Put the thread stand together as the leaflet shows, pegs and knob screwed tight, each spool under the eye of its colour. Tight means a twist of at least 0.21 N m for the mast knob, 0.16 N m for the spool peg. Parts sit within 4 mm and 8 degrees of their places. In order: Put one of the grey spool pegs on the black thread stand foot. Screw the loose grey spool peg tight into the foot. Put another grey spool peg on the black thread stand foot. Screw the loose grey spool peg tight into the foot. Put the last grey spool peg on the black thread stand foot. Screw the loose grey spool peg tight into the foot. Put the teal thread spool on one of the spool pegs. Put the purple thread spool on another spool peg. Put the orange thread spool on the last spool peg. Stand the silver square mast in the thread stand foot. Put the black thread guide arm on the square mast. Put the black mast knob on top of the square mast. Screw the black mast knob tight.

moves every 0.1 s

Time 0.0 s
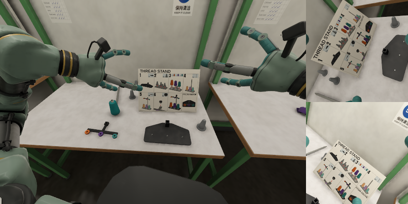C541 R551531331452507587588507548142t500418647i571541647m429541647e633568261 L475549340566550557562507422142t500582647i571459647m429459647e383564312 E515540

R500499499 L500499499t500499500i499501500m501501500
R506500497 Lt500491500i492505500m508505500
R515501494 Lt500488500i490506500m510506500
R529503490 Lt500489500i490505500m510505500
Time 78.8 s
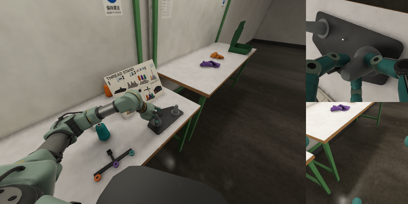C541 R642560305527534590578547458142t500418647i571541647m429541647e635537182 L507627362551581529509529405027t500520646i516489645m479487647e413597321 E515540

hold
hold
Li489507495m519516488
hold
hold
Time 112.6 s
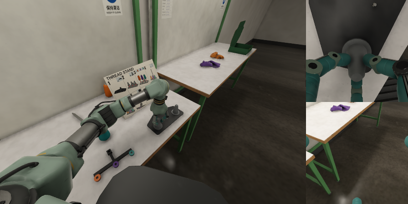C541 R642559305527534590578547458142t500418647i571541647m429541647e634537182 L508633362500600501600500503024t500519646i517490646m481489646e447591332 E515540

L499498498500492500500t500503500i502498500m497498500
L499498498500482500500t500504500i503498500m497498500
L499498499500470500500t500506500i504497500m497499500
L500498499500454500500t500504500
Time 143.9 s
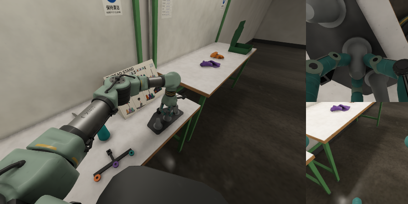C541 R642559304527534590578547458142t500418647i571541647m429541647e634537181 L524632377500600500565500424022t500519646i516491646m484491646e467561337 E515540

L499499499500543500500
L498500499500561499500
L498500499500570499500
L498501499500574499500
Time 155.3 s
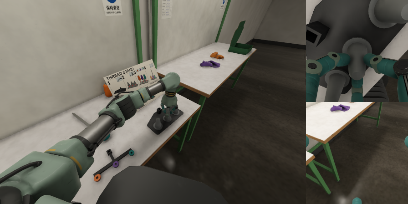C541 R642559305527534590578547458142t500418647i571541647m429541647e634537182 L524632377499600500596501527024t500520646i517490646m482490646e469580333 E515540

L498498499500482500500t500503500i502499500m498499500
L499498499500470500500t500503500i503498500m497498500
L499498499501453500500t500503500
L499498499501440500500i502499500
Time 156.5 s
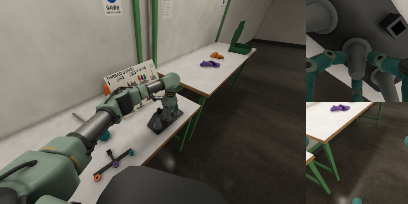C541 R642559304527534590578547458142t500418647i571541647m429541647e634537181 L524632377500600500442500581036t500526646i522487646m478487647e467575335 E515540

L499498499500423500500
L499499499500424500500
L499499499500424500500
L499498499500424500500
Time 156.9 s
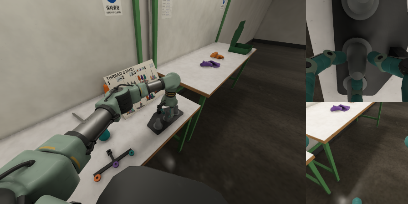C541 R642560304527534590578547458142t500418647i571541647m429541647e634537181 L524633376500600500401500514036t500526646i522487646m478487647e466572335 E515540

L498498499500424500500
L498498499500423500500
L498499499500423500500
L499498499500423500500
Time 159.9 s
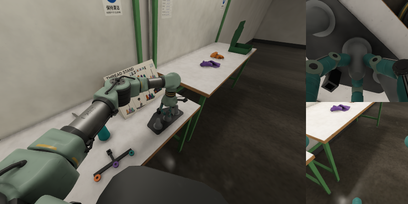C541 R642559304527534590578547458142t500418647i571541647m429541647e634537181 L524632377500600500535500406022t500519646i516490646m483491647e466563337 E515540

L498501499500573500500t500489495i487509493m516508492
L498501499500574500500t500488495i486509492m517508491
L498501499500574500500t500487494i485510491m518509490
L498501499500574500500t500486493i483511490m520510489
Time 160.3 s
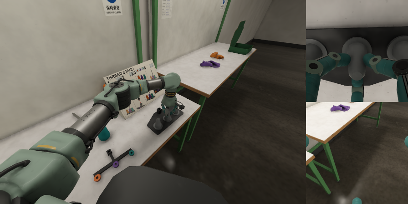C541 R642559304527534590578547458142t500418647i571541647m429541647e634537181 L524633377500600500459500409021t500519646i516490646m484491646e466567336 E515540

L498501499500575500500t500485493
L499501499500575500500i482511490
L499501499500575500500
L499501499500574500500
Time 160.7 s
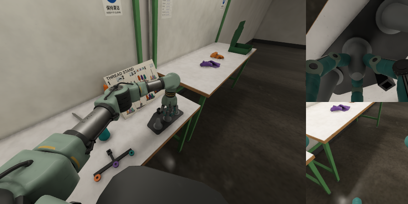C541 R642559305527534590578547458142t500418647i571541647m429541647e634537182 L524633377500600500406500465021t500518646i516490646m484491646e466570336 E515540

L499501499500574500500e504507498
L499501499500574500500
L499501499500575500500
L499501499500575500500
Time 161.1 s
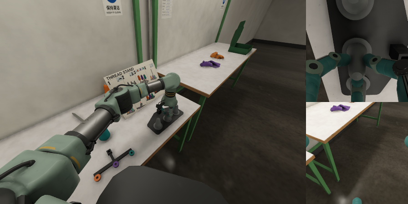C541 R642559305527534590578547458142t500418647i571541647m429541647e634537182 L524633377500600500409500541021t500518646i516490646m484491646e466572336 E515540

L499501499500575500500
L499501499500575500500
L499501499500575500500
L499501499500574500500
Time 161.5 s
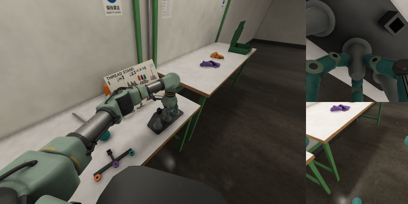C541 R642559305527534590578547458142t500418647i571541647m429541647e634537182 L524633377500600500466500594021t500518646i516490646m484491646e467575335 E515540

L499501499500574500500
L499501499500574500500
L499501499500575500500
L499501499500575500500
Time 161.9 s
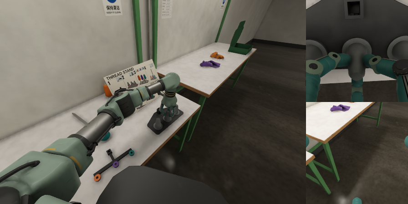C541 R642559305527534590578547458142t500418647i571541647m429541647e634537182 L524633377500600500542500591021t500518646i516490646m484491646e468578334 E515540

L498501499500575500500
L498501499500571500500i483512489m521509489
L498501499501553500500
hold
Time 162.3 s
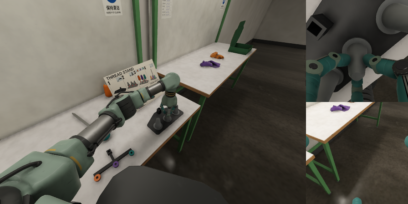C541 R646561306527534590578547459142t500418647i571541647m429541647e640539183 L528634378500600500592500538021t500518646i516490646m484491646e473581334 E515540

hold
L498501499500504500500
hold
hold
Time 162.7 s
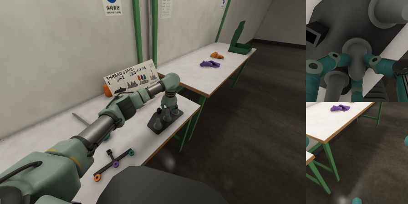C541 R646560306527534590578547459142t500418647i571541647m429541647e640539183 L528634377500600500596500527021t500518646i516490646m484491646e473581334 E515540

L498500499t500489495i487509492m516507492
L498499499500499500500t500496499i495503498m506503498
L498499499500496500500t500501500i501500500m499500500
L498498499500492500500t500502500i502499500m498499500
L499499499500482500500t500503500i502498500m498498500
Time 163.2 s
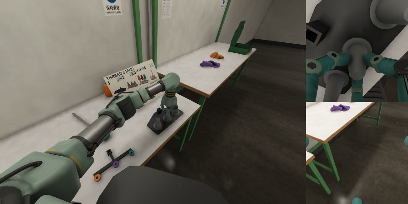C541 R642559305527534590578547458142t500418647i571541647m429541647e634537182 L524633377500600500595500530026t500521647i518490646m482490647e468580333 E515540

L499498499500470500500t500504500i503498500m497498500
L499498499500453500500t500505500i504498500m496497500
L499498499500440500500t500503500m497498500
L499498499500430500500e501489503
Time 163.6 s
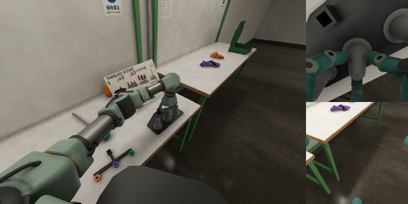C541 R642559304527534590578547458142t500418647i571541647m429541647e634537181 L524633377500600500570500571035t500526647i522487646m478487647e468579333 E515540

L499498499500426500500
L498498499500424500500
L498499499500424500500
L499498499500424500500
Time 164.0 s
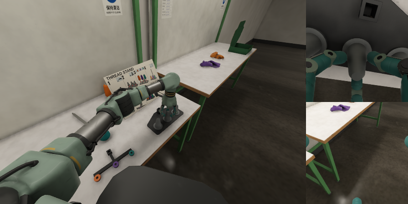C541 R642559304527534590578547458142t500418647i571541647m429541647e634537181 L524633377500600500498500600035t500526647i522487646m478487647e467576334 E515540

L499498499500424500500
L499499498500423500500
L499499499500423500500
L499498499500423500500
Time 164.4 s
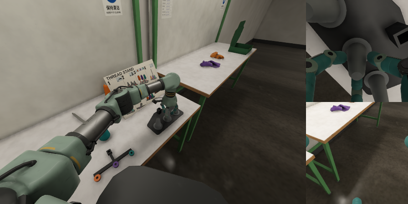C541 R642559304527534590578547458142t500418647i571541647m429541647e634537181 L524633377500600500426500567035t500526647i522487646m478487647e466574335 E515540

L499498499500424500500
L498498499500424500500
L498499499500424500500
L498499499500423500500
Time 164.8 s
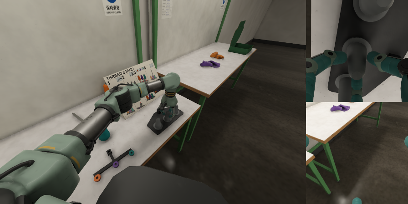C541 R642559304527534590578547458142t500418647i571541647m429541647e634537181 L524633377500600500400500493035t500526647i522487646m478487647e466571336 E515540

L499499499500423500500
L499498499500423500500e503488501
L499498499500424500500
L498498499500424500500
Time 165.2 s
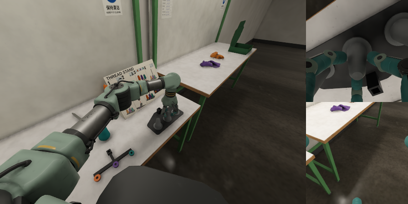C541 R642559304527534590578547458142t500418647i571541647m429541647e634537181 L524633376500600500437500423035t500526647i522487646m478487647e466568336 E515540

L498499499500424500500
L498498499500423500500
L499499499500423500500
L499498499500423500500
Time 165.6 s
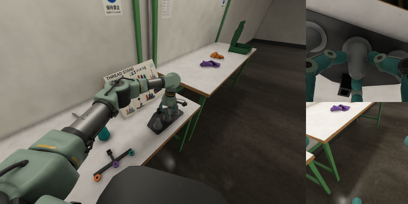C541 R642559304527534590578547458142t500418647i571541647m429541647e634537181 L524632377500600500513500401035t500526647i522487646m478487647e466565336 E515540

L499499499500427500500
L499498499501446500500
L499498499
hold
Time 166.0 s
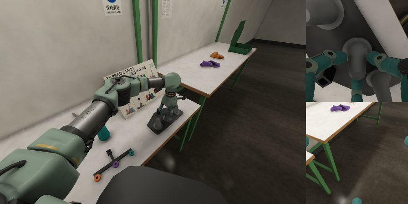C541 R642559304527534590578547458142t500418647i571541647m429541647e634537181 L524632377500600500563500423035t500526647i522487646m478487647e467562337 E515540

hold
hold
hold
Lt500496500i497502500m504503500
Lt500495500i496502500m505503500
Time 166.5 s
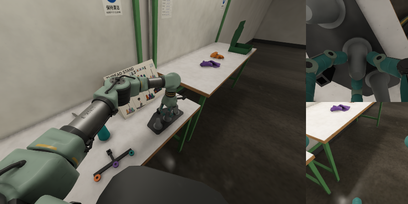C541 R642559304527534590578547458142t500418647i571541647m429541647e634537181 L524632377499600500565501424031t500523647i521488646m480488647e466562337 E515540

Lt500495500m505503500
Lt500495500i496502500m505503500
Lt500499500i496502500m503501500
Li496502500m501500499
Lt500495498i496502498m506504497
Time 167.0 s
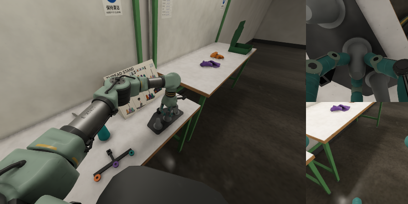C541 R642559305527534590578547458142t500418647i571541647m429541647e634537181 L524632377499600500565501424024t500520647i517490647m483490647e466562337 E515540

Lt500489496i490506495m513508494
L498499499500503500500t500487494i488507493m516509492
L498499499500522500500
L499500499500544500500e501506498
L499500499500562500500t500489495
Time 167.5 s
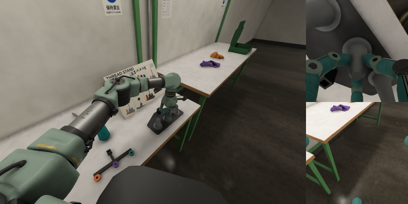C541 R642559304527534590578547458142t500418647i571541647m429541647e634537181 L524633377499600500551500414022t500519646i516490646m484491647e466563337 E515540

L499501499500571499500
L498501499499574500500t500487494i486509492m516510491
L498501499499575500500t500486494i485510491m518511490
L498501499500575500500t500484493i483511490m520511489
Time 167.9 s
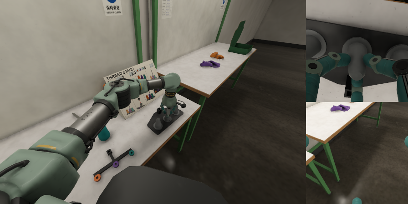C541 R642559305527534590578547458142t500418647i571541647m429541647e634537182 L524633377500600500478500403021t500519646i516490646m484491647e466566337 E515540

L499501499500576500500
L499501499500576500500
L499501499500576500500t500485493
L499501499500576500500
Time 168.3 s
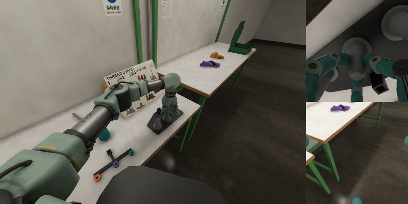C541 R642559305527534590578547458142t500418647i571541647m429541647e634537182 L524633377500600500414500448021t500518646i516490646m484491647e466569336 E515540

L499501499500576500500
L499501499500576500500e504508498
L499501499500576500500
L499501499500576500500
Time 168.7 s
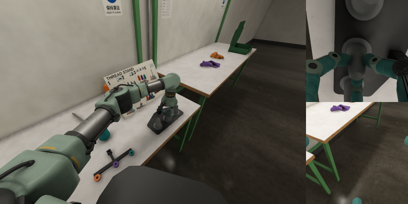C541 R642559305527534590578547458142t500418647i571541647m429541647e634537182 L524633377500600500403500526021t500518646i516491646m484491647e466572336 E515540

L499501499500576500500
L498501499500576500500
L498501499500572500500
L498501499500553500500
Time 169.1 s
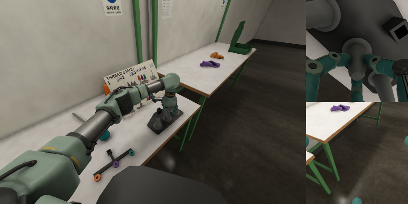C541 R642559305527534590578547458142t500418647i571541647m429541647e634537182 L524633377500600500451500587021t500518646i516490646m484491647e466575335 E515540

L499501499500532500500
hold
hold
hold
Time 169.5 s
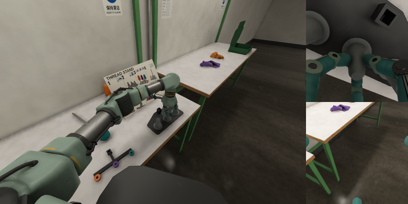C541 R646561306527534590578547459142t500418647i571541647m429541647e640539183 L528634378500600500477500597021t500518646i516490646m484491647e471577335 E515540

hold
L499501499500501500500
L499502499500507500500
L498502499500514500500
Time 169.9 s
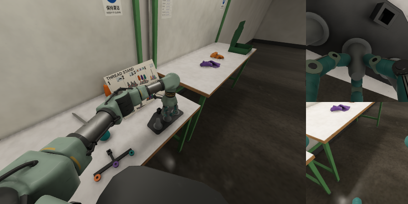C541 R646560306527534590578547459142t500418647i571541647m429541647e640539183 L528634378500600500480500598021t500518646i516490646m484491647e471577335 E515540

L498502499500521500500
L498502499500524500500
L499502499500526501500
L499502499500526501500
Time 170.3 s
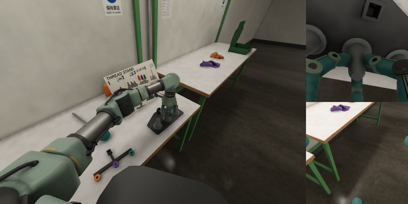C541 R646561306527534590578547459142t500418647i571541647m429541647e640539183 L528634378500600500505500600021t500518646i516490646m484491647e471578335 E515540

L499502499500526501500
L498502499500526500500
L498502499500526500500
L498502499500526500500
